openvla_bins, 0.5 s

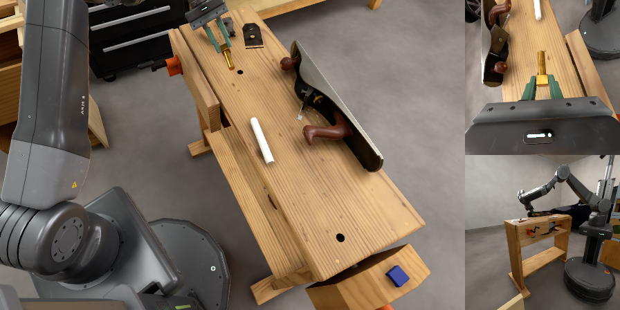R -27 -319 782, 45 79 42, -89 38 23, 25. Camera 1456, -1 -47 -88

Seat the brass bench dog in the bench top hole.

137 128 118 198 219 154 0
